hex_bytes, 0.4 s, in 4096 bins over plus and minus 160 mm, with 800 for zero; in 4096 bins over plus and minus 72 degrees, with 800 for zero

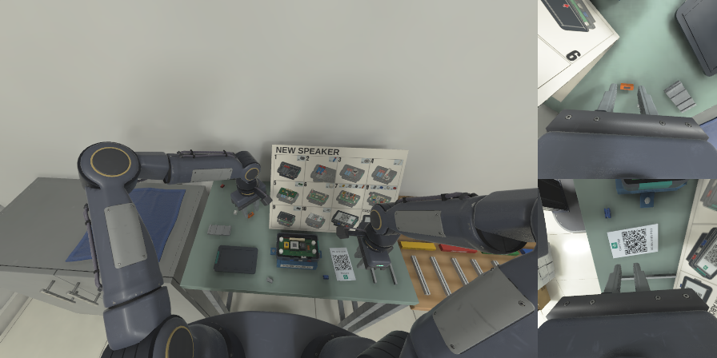R 265 624 255, 0 100 0, 3 0 100, 21. L -65 653 447, 0 100 0, -78 0 -62, 37. Base. Camera 695, 0 73 68, 100 0 0

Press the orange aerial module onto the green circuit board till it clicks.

800800800800800800CFB7BE801865800800800AAC800800800
